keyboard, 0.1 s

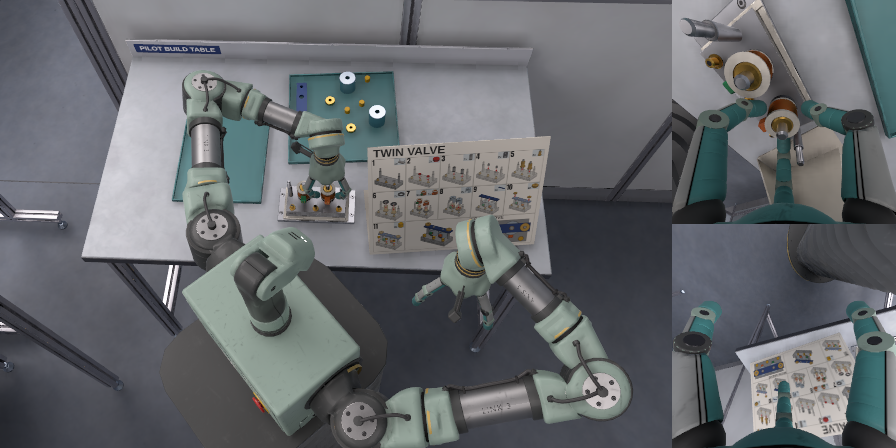R 218 1146 427, 0 100 0, -64 0 77, 142, tips 0 -82 147, 71 41 147, -71 41 147. L -46 1356 791, -1 100 -1, 6 1 100, 46, tips 0 31 146, 27 -15 146, -26 -16 146. Base. Camera 1436, -2 89 45, 100 2 0

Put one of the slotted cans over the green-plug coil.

L> a1 r8
